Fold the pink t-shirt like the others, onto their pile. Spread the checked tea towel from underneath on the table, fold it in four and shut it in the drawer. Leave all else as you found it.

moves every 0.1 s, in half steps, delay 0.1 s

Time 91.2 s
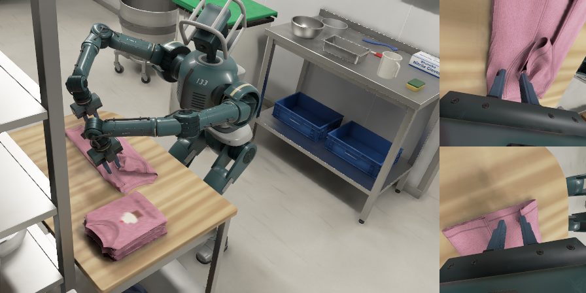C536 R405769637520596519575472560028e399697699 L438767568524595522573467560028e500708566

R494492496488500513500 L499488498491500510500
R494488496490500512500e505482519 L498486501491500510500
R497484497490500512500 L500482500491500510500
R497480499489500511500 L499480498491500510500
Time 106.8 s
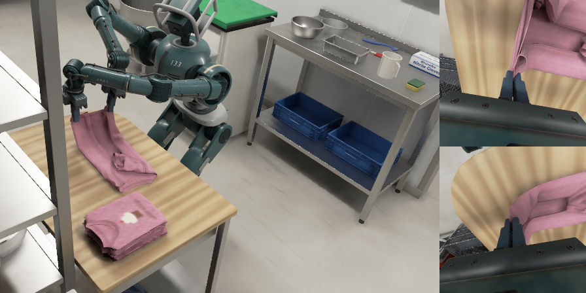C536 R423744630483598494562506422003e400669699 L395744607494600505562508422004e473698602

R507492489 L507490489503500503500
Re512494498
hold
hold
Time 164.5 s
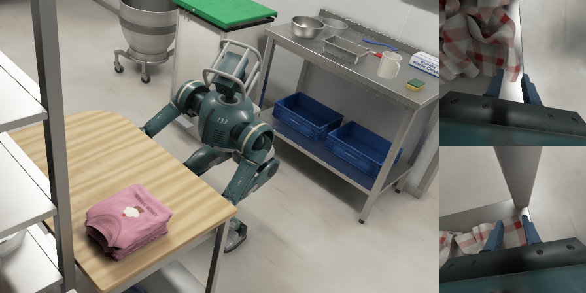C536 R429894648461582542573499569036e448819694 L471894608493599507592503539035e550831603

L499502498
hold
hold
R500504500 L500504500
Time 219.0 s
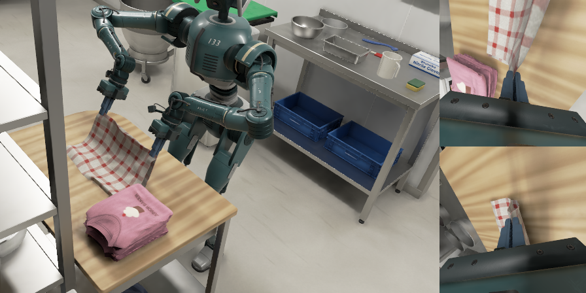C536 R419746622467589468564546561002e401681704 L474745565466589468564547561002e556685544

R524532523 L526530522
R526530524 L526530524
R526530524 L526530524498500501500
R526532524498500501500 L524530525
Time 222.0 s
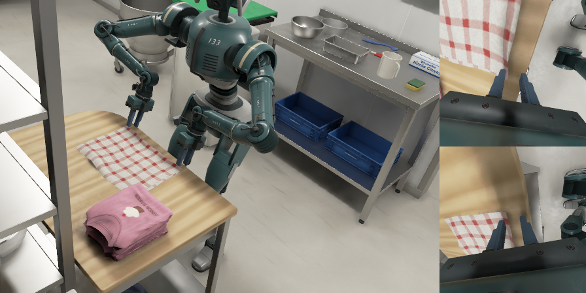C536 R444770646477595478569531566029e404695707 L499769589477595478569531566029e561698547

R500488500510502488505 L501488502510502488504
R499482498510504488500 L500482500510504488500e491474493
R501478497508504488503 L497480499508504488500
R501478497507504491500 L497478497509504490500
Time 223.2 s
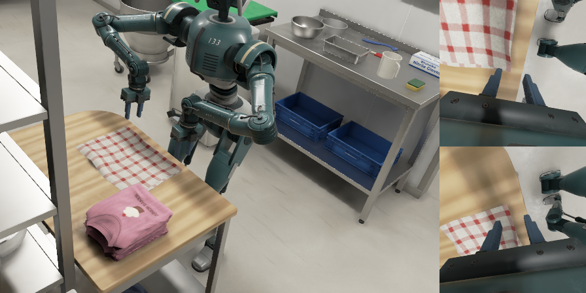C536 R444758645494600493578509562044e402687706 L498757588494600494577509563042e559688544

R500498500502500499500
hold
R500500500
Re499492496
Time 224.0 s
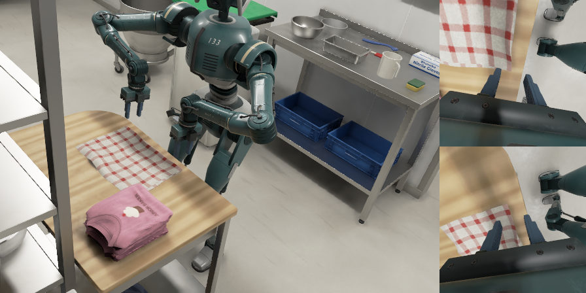C536 R444758645494600494578508562044e401686705 L497757587494600494578509563045e558688544

R506500487501514497503 L470498488501518497503
R511500479502524495500 L452498482503526497500
R514502475502532495504 L441498479502532495500
R517500472502534495500 L434496478503536497500
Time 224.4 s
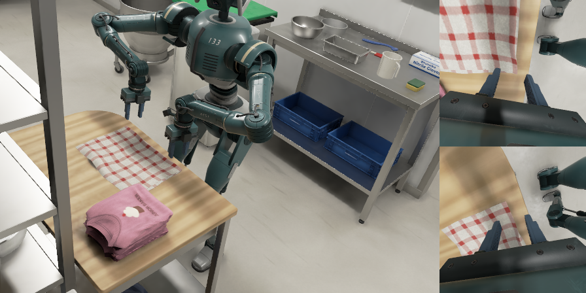C536 R446758642495600496585506552050e402688700 L490757585496600496586506551048e552687544

R517500470502534495500 L435496480503538497500
R517500470502536495500 L435498480503538497500
R517502472502536495503 L435498482501538497504
R517502470500536496500 L438500483501538497500
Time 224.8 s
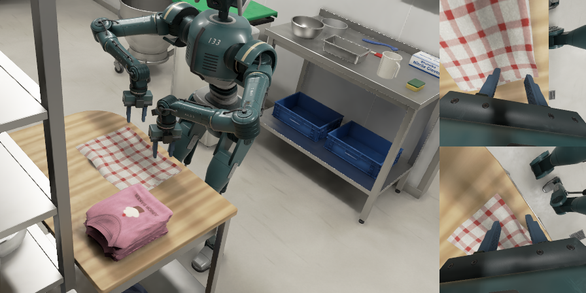C536 R449758636498600499596502528053e403691693 L476756580498600499597502526048e541686546

R518500470501536497500 L437500485501538497504e444494515
R518500470501538497500 L437500485502538499500e448492515
R518502470499538498500 L439500486500538500500
R519502471499536498500 L442502488500536500500
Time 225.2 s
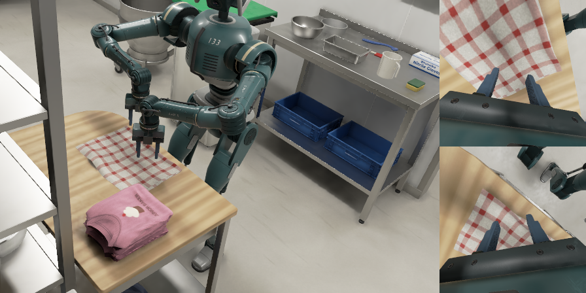C536 R453759629500600500600500501053e405694686 L463756577500600500600500498054e530685549

R521504471500536500500 L441502490500538500500
R519508471500538500500 L441506492501538502500
R520510469500538500500 L442510494501536502500
R518512470500538500500e515512467 L445516495499536503500
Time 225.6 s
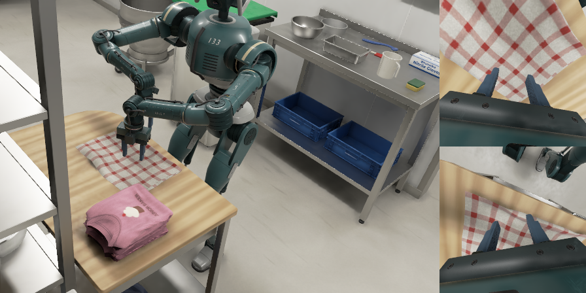C536 R457760623500600500597500474053e408697679 L451757575501600501596500471054e520686554

R521514471499536498500 L445518495499536503500
R519516471499536498500 L445520497499536503500
R519516471500538500500 L446520499500534500500
R521518471498538501500 L447522501500536500500
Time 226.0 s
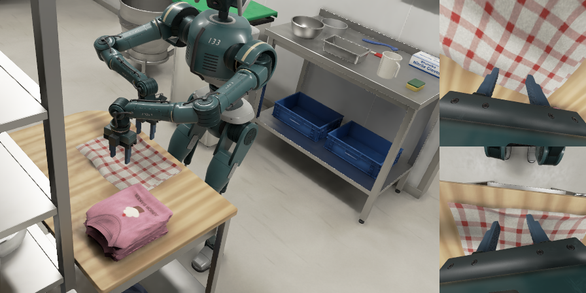C536 R461763617500600501586500449053e412701672 L439761574500600500585500448054e510689561

R521518471498536501500 L451522499499534503500
R517514477500530500500 L459518498499528503500
R513510484500522500500 L470514501498520501500
R505506492
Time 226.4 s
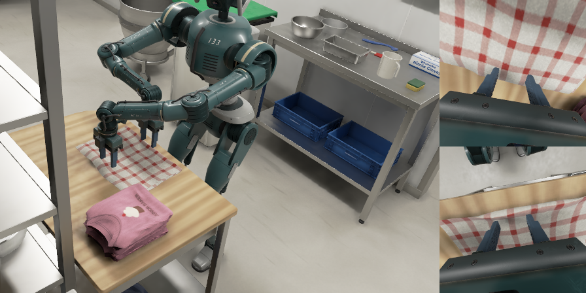C536 R465766612500600501571500430053e416705668 L430765574500600500571500430054e502692570

L496502500501504502500
hold
R500500500500500500500
hold
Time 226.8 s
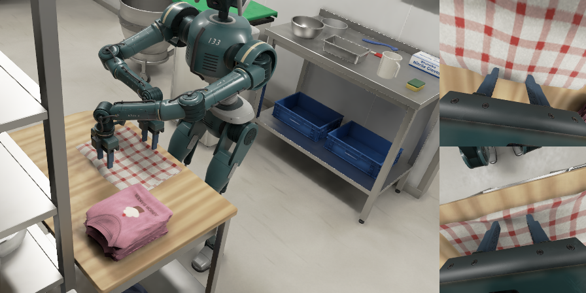C536 R466767611500600500569500428053e417705668 L429765574500600500569500428054e502692570

R500504500 L501504502
R499510498 L501510502
R497518499 L501518502
R497522499 L501522502
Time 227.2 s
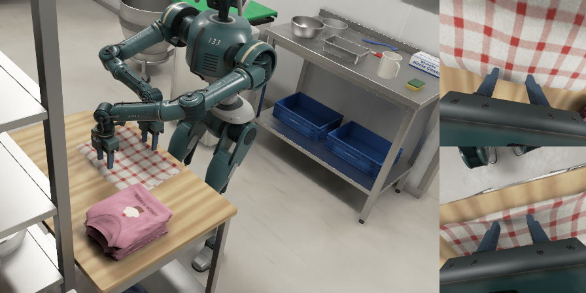C536 R466769611500600500569500428053e417706668 L429767574500600500569501428054e502693571

R497524499 L503524501
R497522499 L502522499
R499518498 L503518501
R499514498 L501514502
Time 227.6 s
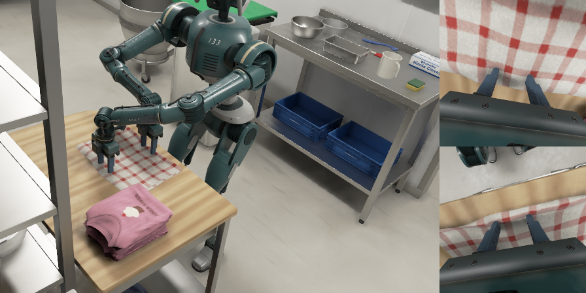C536 R465773610500600500569500428053e418708668 L429772575500600500569500428054e502696572

hold
L500506500
hold
L500506500500500500500
R500506500500500500495 L500506500500500500493
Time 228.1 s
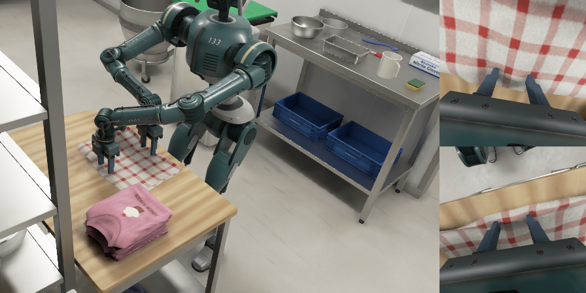C536 R465773610500600500569500428053e418708668 L429772575500600500569500428054e502696572

hold
hold
hold
R500506500499500498493 L500506500502500499494
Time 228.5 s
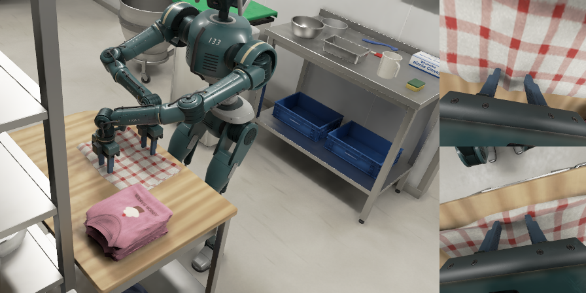C536 R465773610500600500569500428048e418708668 L429772575500600500569500428047e502696572

hold
L501506502500500500500
hold
hold
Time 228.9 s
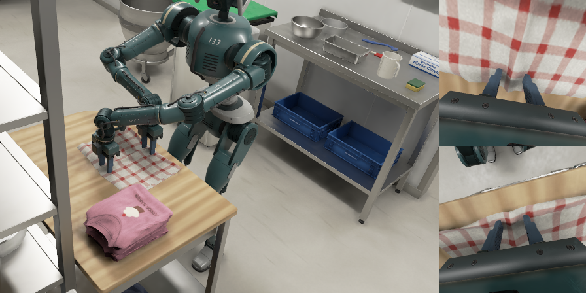C536 R465773610500600500569500428041e418708668 L429772575500600499569500428041e502696572

hold
R498506501500500500494 L500506500502500499494
hold
hold
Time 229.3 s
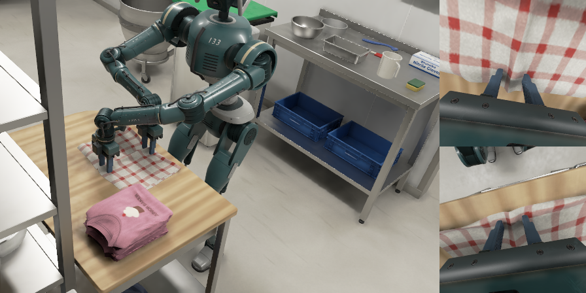C536 R465773610500600500569500428036e418708668 L429772574500600500569500428036e501696572

hold
R500506500500500500493 L501506502500500500493
hold
hold
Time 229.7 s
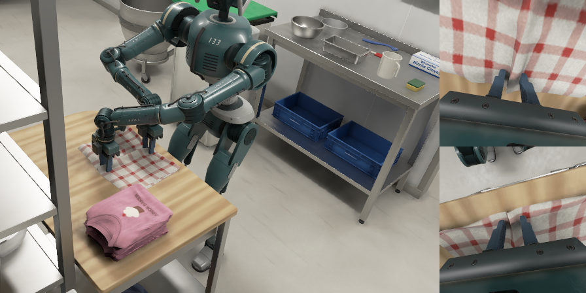C536 R465773610500600499569500428029e418708668 L429772575500600499569500428029e501696572

hold
R499508503502500499494 L500506500502500499494
Le498496501
hold
hold
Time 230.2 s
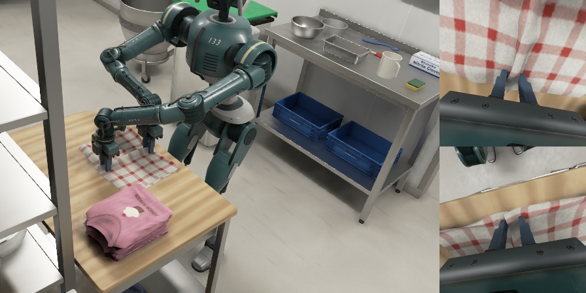C536 R465773610500600500569500428024e418708668 L429772575500600500569500428023e501695572

hold
R499508503500500500494 L501506502500500500494
hold
hold
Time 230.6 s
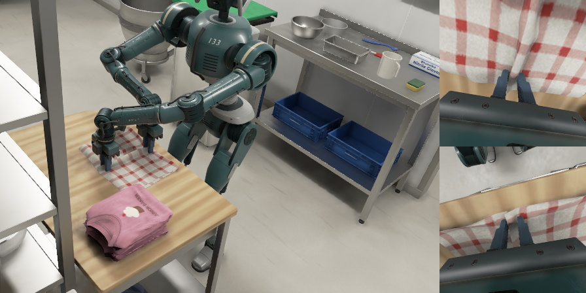C536 R465773610500600499570499428019e418708668 L429772575500600500569500428018e501695572

L500508500
R498508501502502499492 L500508500502500499493
hold
R499508503
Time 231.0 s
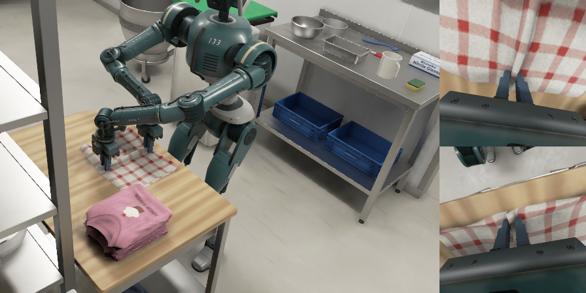C536 R465773610500600499569499428012e418708668 L429772574500600500569500428013e501695572

hold
R499508503501500502496 L501508502500500500495
hold
hold
hold
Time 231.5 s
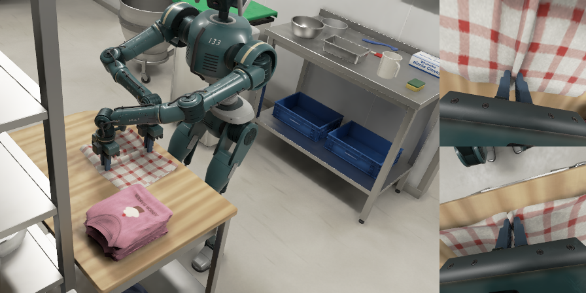C536 R465773610499600499569500428007e418708668 L429772575500600499569500428011e501695572

L501508502502500499494
hold
L500508500502500499495
L500508500500500500495
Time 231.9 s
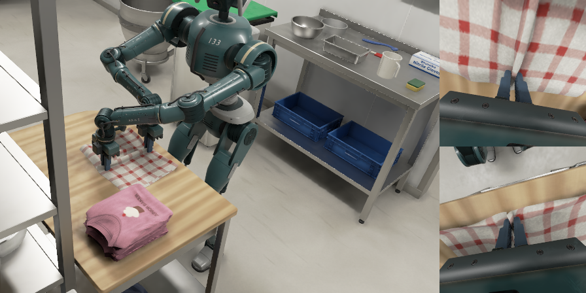C536 R465773610499600499569500428007e418708668 L429772575500600500569500428010e501695572

L501508502500500500495
hold
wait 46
R499500503e497492499 L500500500
R499490503 L500490500
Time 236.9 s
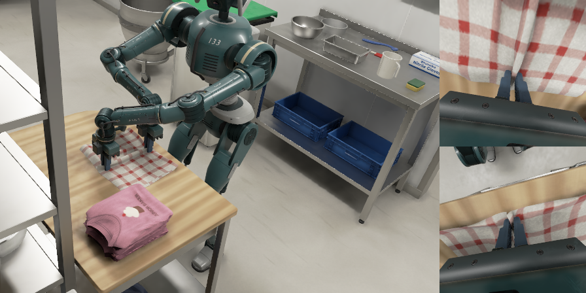C536 R465773610499600499569500428007e418708668 L429772575499600499569500428010e501695572

R501478502502500499495 L500478500
R500466500 L500466500
R500462500 L500460500
R500462500 L498462501
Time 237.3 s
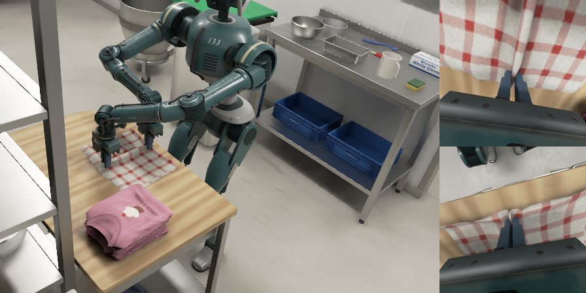C536 R465768610500600500569500428003e417705668 L429767575500600500569500428010e502692570

R500462500 L498462501
R501462502 L500462500
R500462500 L501462497
R501462502 L499462498
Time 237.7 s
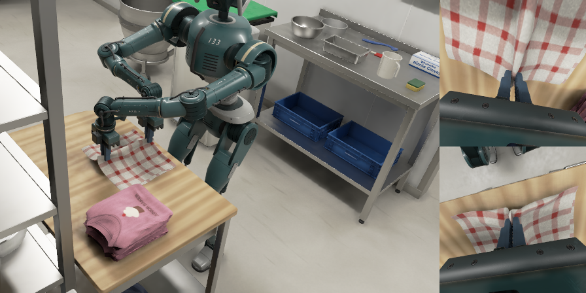C536 R465760610500600500569500428003e415702667 L429759575500600500569500428010e503688567

R500462500 L498462501
R501462502 L498462501
R503464501 L500464500
R502464499e493476494 L502464499e500476494
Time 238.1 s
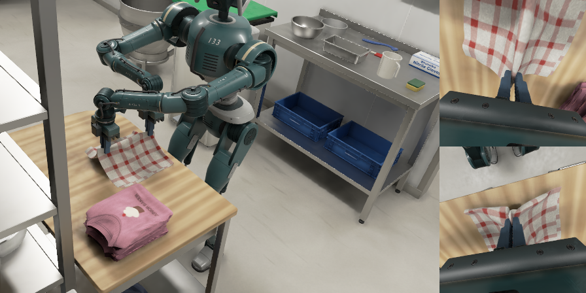C536 R465752610500600500569500428003e414698666 L429751575500600500569500428010e504684566

R502472499 L499470498e499476496
R500480500 L499478498
R501490502 L500490500
hold
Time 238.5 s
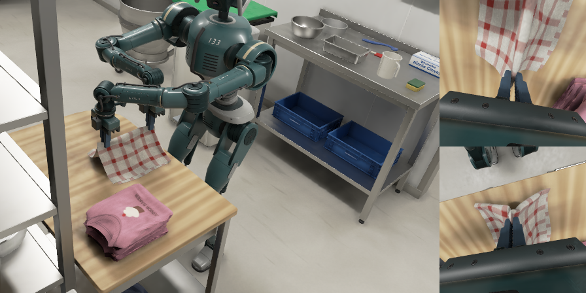C536 R465746610500600500569500428003e414695665 L429745575500600500569500428010e504680565

R500500500
hold
hold
hold
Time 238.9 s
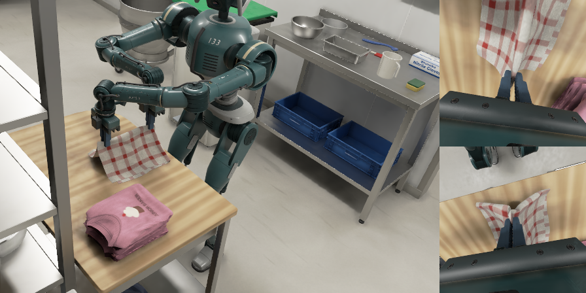C536 R465746610500600500569500428003e414695665 L429745575500600500569500428010e504680565

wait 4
R500490500 L500490500
R501476502 L500476500
R501462502 L499462498
R500454500 L499454498
